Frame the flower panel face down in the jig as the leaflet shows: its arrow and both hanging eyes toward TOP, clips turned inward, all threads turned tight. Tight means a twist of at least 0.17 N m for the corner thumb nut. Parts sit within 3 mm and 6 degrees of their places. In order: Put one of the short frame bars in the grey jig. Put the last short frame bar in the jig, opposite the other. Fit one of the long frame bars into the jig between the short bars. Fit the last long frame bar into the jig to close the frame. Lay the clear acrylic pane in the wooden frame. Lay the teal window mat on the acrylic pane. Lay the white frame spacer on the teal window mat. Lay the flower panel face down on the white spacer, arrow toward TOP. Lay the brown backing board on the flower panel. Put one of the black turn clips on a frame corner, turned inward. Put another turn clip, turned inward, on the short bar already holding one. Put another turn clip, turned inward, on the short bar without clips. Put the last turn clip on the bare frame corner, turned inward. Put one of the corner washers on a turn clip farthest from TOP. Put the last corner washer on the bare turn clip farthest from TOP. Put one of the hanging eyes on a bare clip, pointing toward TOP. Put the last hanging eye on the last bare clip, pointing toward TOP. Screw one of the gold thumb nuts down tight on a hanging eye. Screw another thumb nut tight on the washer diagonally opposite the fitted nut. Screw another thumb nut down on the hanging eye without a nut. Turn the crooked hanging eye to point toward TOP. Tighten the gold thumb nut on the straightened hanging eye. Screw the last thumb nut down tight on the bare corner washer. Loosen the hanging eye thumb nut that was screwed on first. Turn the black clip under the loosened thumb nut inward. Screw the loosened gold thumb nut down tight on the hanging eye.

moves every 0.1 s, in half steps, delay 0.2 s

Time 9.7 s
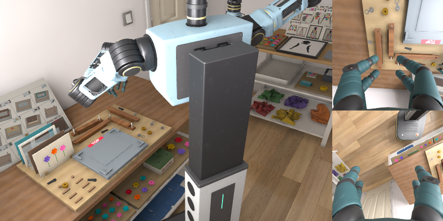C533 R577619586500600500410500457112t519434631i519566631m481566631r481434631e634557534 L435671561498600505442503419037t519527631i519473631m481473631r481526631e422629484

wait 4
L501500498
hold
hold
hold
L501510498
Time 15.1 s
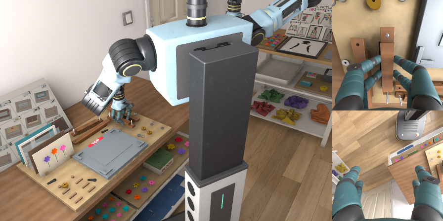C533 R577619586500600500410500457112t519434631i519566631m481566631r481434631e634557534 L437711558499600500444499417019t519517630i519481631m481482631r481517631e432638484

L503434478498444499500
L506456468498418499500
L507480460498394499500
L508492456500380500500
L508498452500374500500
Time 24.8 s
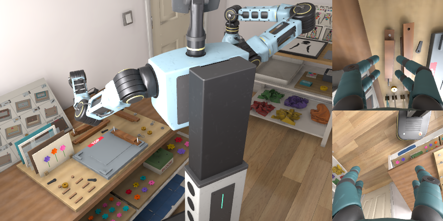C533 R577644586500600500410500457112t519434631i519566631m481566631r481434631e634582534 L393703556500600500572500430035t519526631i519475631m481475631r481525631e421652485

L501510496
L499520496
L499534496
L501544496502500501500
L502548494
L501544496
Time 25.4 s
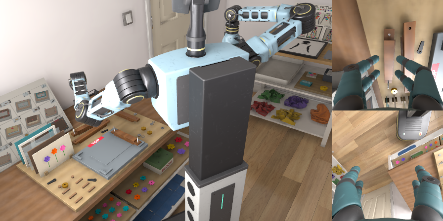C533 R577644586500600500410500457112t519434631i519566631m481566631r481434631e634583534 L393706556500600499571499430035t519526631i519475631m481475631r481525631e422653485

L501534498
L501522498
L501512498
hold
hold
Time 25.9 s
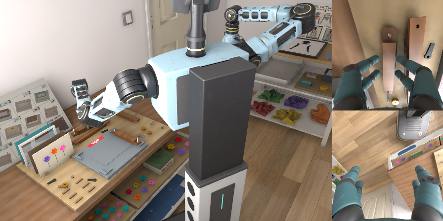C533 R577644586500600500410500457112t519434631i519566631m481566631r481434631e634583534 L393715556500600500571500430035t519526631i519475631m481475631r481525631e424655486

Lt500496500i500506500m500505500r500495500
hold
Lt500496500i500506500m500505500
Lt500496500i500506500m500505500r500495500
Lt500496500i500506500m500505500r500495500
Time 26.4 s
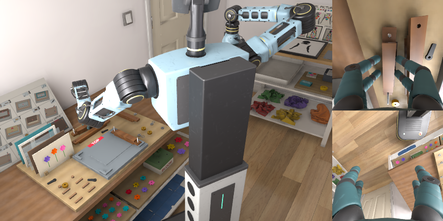C533 R577644586500600500410500457112t519434631i519566631m481566631r481434631e634583534 L393716556500600500571500430028t519523631i519478631m481478631r481522631e424655486

Lt500501501i500502500m500501500r500499500
Lt500493498i500513495m500512496r500488496
Lt500485494i500525488m500524489r500476489
Lt500479490i500532482m500531483r500468483
Lt500480491i500530483m500530484r500469484
hold
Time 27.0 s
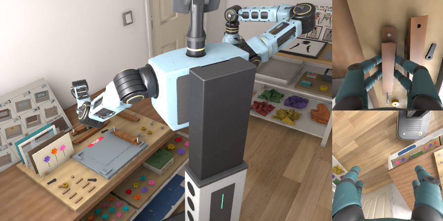C533 R577644586500600500410500457112t519434631i519566631m481566631r481434631e634583534 L393716556500600500572500430021t519520631i519483631m481482631r481519631e424655486

hold
R501496496 L501494498
R501484496e499486502 L501484498e499482502
R501468496e499468502 L499466497e499464502
R501450498e499452504 L499450497e499450502
R499438496e499446502 L501436496e497446501
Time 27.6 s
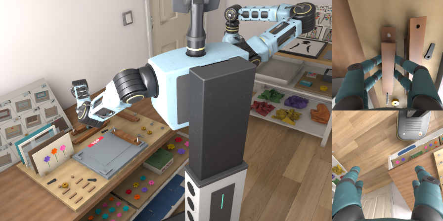C533 R577643585500600500410500457112t519434631i519566631m481566631r481434631e634582534 L393714556500600500571500430019t519519630i519483631m481483631r481518631e424655486

R501436496e499446502 L501436498e499446502
R501442498e499448502 L501442498e499446502
R501446498e499450504 L501448498e501448504
R501450498e499450504 L501448498e501448503
R501450496e499450502 L501448498e501448503
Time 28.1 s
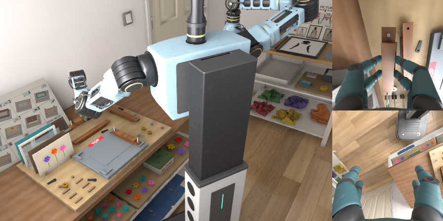C533 R577630585500600500410500457112t519434631i519566631m481566631r481434631e634571534 L393702556500600500571500430019t519519630i519483631m481483631r481518631e423644485

R501450496e499450502 L501450498e501448503
R499456496e499452504 L501458496e503450503
R499472497e500464506 L501470496e503460505
R501488498
L501496498
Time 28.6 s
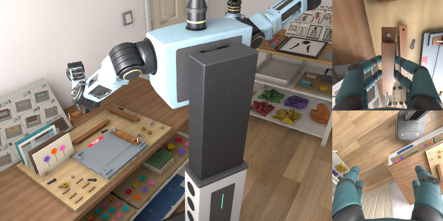C533 R577620585500600500410500457112t519434631i519566631m481566631r481434631e634560534 L393691556500600500571500430019t519519630i519483631m481483631r481518631e424633485

hold
hold
hold
L499498496
L503498484500492500500
L509500467500480500500
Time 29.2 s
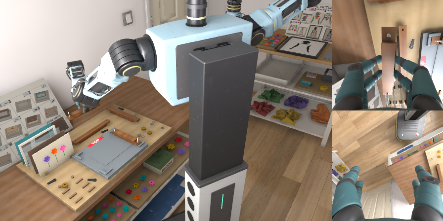C533 R577619586500600500410500457112t519434631i519566631m481566631r481434631e634557534 L393691556500600500571500430019t519519630i519483631m481483631r481518631e424630485

L516502438500460500500
L524506409500440500500
L528508383501422498500
L534508366501412498500
L537510358499406497500
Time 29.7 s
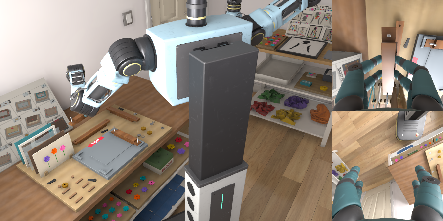C533 R577619586500600500410500457112t519434631i519566631m481566631r481434631e634557534 L396691545499600501587501451019t519519630i519483631m481483631r481518631e424635475

L537510356498402499500
L537510356498402499500
L537510356498402499500
L538512355496402499500
L537514358496404499500
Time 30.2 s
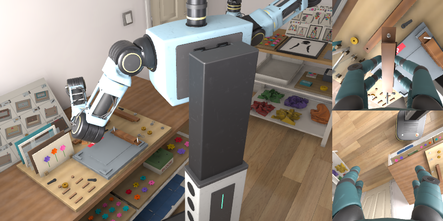C533 R577619585500600500410500457112t519434631i519566631m481566631r481434631e634557534 L404693515499600502598500520019t519519630i519483631m481483631r481518631e432642446

L532526373496416499500
L526538395498430499500
L518554428498452499500
L513560456498472499500
L505554478498488499500
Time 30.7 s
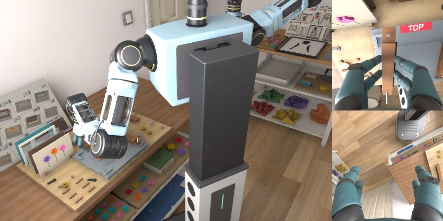C533 R577619585500600500410500457112t519434631i519566631m481566631r481434631e634558535 L411698488500600501567499574019t519519630i519483631m481483631r481518631e452643425

L503540492
L501522498
hold
hold
hold
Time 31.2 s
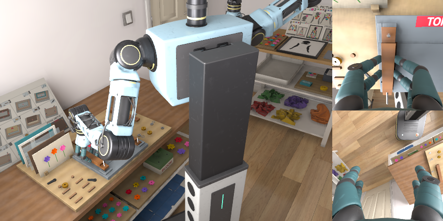C533 R577619585500600500410500457112t519434631i519566631m481566631r481434631e634558535 L412708484500600500561500580019t519519630i519483631m481483631r481518631e458643424

L501500498
L504502499498498499500
L508504503496496499500
L508506503494496498500
L506508502
L502508501
L497504503
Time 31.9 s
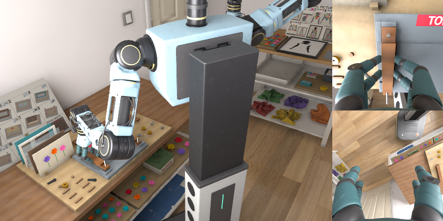C533 R577619585500600500410500457112t519434631i519566631m481566631r481434631e634558535 L413709485500600498559501580019t519519630i519483631m481483631r481518631e458644425

L495502503
L496502501501500503500
L497504497503500505500
L496502494
L496502492
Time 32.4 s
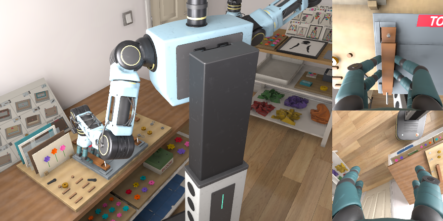C533 R577619585500600500410500457112t519434631i519566631m481566631r481434631e634558535 L413710485501600497559502581019t519519630i519483631m481483631r481518631e458645426

L498504493502500501500
L499506496
R499498497 L501508498
L501508498
L501506498
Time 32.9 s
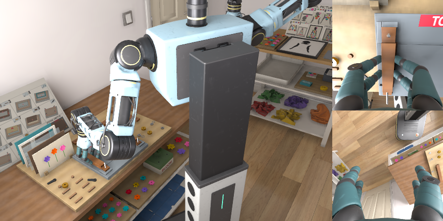C533 R577619586500600500410500457112t519434631i519566631m481566631r481434631e634558534 L412711484499600499559502581019t519519630i519483631m481483631r481518631e459644425

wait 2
Lt500484494i500526487m500526487r500473487
Lt500493498i500511496m500511496r500488496
Lt500501500i500499500m500499500r500501500
Lt500503500i500497500m500497500r500503500
Lt500504500i500497500m500497500r500504500
hold
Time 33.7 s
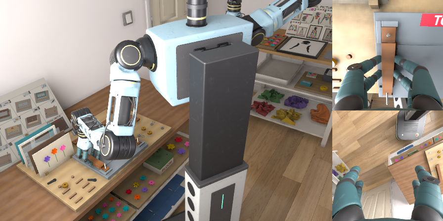C533 R577619585500600500410500457112t519434631i519566631m481566631r481434631e634557534 L413712484499600499559502581023t519520630i519481631m481481631r481520631e459644425

Lt500501500i500497500m500497500
Li500497500m500497500
Lt500501500i500497500r500501500
Lt500501501r500501500
Lm500499500
Lr500501500
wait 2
L501494498t500502500i500498500m500498500r500502500
L500484500500502500500
L500468500500508500500i500498500m500498500
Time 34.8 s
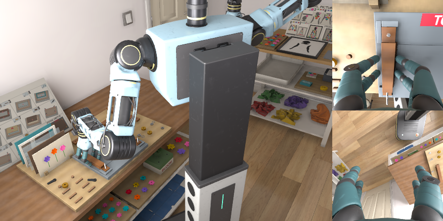C533 R577619585500600500410500457112t519434631i519566631m481566631r481434631e634557534 L413712484498600499559502581032t519524631i519476631m481476631r481524631e459644425

L498452506500518500500r500501500
L497444522500538500500
L495446547501556498500e438488509
L492460582501574498500
L489476610501584498500
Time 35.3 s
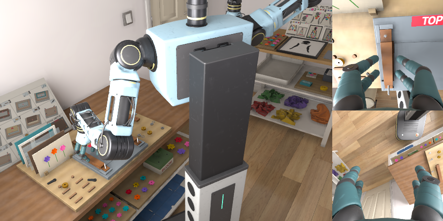C533 R577619585500600500410500457112t519434631i519566631m481566631r481434631e634557534 L412705486498600499567502574036t519526631i519474631m481474631r481526631e457643424

L486488630501590498500
L485494640501592498500
L485496647501594498500
L485498647503594499500
L486498645503592499500
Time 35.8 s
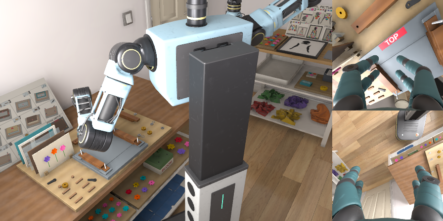C533 R577619585500600500410500457112t519434631i519566631m481566631r481434631e634557534 L410699512499600499599501515036t519526631i519474631m481474631r481526631e435643444

L487502641503588499500
L489508623503576499500
L491514598503562499500
L496518564504540501500
L499518535504524501500
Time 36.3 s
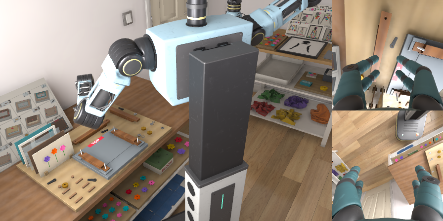C533 R577619586500600500410500457112t519434631i519566631m481566631r481434631e634557534 L407700540500600499590499456036t519526631i519474631m481474631r481526631e428640467

L500512513
hold
hold
hold
L501508498
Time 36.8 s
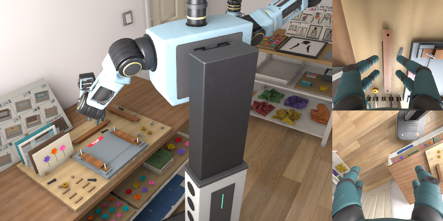C533 R577619585500600500410500457112t519434631i519566631m481566631r481434631e634557534 L406703549500600500580500440036t519526631i519474631m481474631r481526631e429638476

L501518498
L503534499
L503544499
L503548499
L501544496
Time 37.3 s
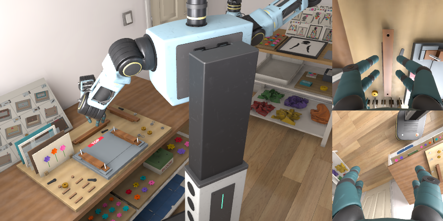C533 R577619585500600500410500457112t519434631i519566631m481566631r481434631e634557534 L406707549500600500580500440036t519526631i519474631m481474631r481526631e429639477

L499532497
L501520498
L501510498
hold
hold
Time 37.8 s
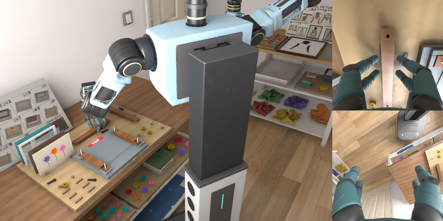C533 R577619586500600500410500457112t519434631i519566631m481566631r481434631e634557534 L406715549500600500580500440036t519526631i519474631m481474631r481526631e431639479

Lt500495500i500505500m500505500r500495500
hold
Lt500495500i500505500m500505500
Lt500495500i500505500m500505500r500495500
Lt500495500i500505500m500505500r500496500
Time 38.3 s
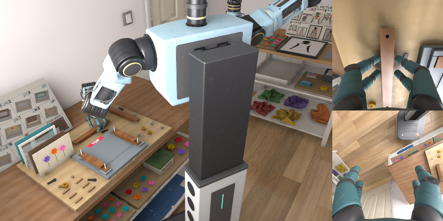C533 R577619585500600500410500457112t519434631i519566631m481566631r481434631e634557534 L406716549500600500580500440028t519522631i519477631m481477631r481523631e432639479

Lt500494500i500505500m500505500r500496500
Lt500498499i500502499m500502499r500499499
Lt500487494i500519492m500519492r500482493
Lt500476488i500535481m500535481r500467482
Lt500470483i500544470m500543471r500458472
hold
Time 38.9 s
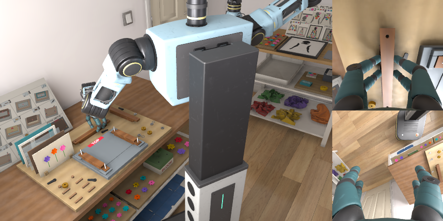C533 R577619585500600500410500457112t519434631i519566631m481566631r481434631e634557534 L406716549500600500580500440021t519518631i519481631m481481631r481519631e432639479

Lr500460473
hold
hold
L499490497
L499478497
L499454497
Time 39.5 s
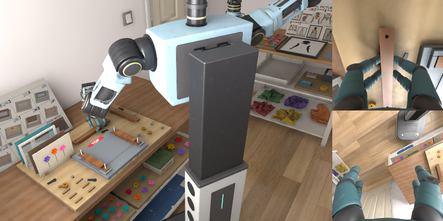C533 R577619586500600500410500457112t519434631i519566631m481566631r481434631e634557534 L406715549500600500580500440019t519516630i519481631m481482631r481517630e432639479

L503432497
L511418487
L522416472
L545434447
L568458423
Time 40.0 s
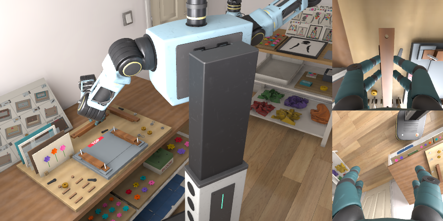C533 R577619586500600500410500457112t519434631i519566631m481566631r481434631e634557534 L407703548500600501580501440019t519516630i519481631m481482631r481517630e429639475

L586480400t500473485
L597492387
L602498382e513498384
L605500381
L604504385
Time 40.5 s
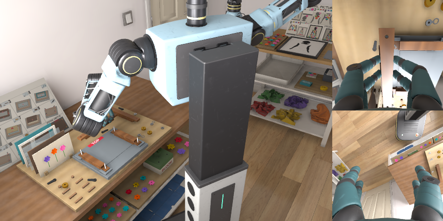C533 R577619585500600500410500457112t519434631i519566631m481566631r481434631e634557534 L425696527499600501580502440019t519516630i519481631m481482631r481517630e430641450

L598508389
L582520407
L562530428
L538534456
L520530477
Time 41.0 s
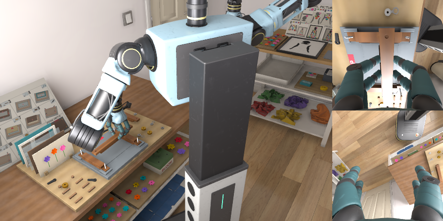C533 R577619585500600500410500457112t519434631i519566631m481566631r481434631e634557535 L445699506499600501580501440019t519516630i519481631m481482631r481517630e435637430

L508520490
hold
hold
hold
L504500495
